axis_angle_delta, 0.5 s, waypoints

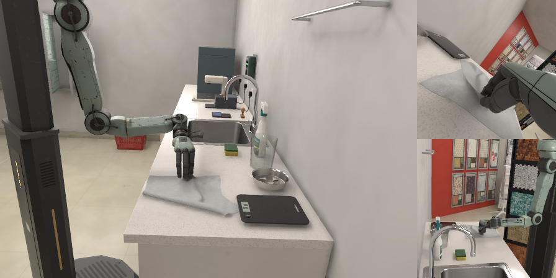R 310 -395 33, -25 -36 -90, -52 -73 44, 0, tips 18 45 148, 27 60 150, 6 58 149, -16 58 146. Camera -399 -1159 543, 69 65 -32, 69 -72 5

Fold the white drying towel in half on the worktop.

position: 0.7 0.7 -0.7; rotation: 0.34 -0.14 0.93 2.7; thumb: 0.3 1.1 -0.4; index: -0.1 -1.0 -0.4; middle: 0.0 -0.2 -0.1
